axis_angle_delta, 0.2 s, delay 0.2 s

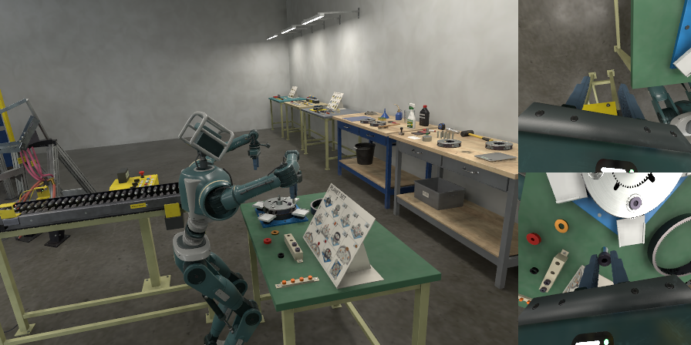R 456 -90 170, -1 0 -100, 76 65 -1, 21. L 425 425 201, 0 0 -100, -49 -87 0, 50. Base. Camera -203 -1638 819, 28 91 -29, 94 -32 -8

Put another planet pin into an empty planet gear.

right position: 2.1 11.7 -0.4; rotation: 0.34 -0.94 -0.05 0.5; gripper: 0.0
left position: 0.0 0.0 0.0; rotation: -1.00 0.02 -0.09 0.1
base: 0.0 0.0 0.0
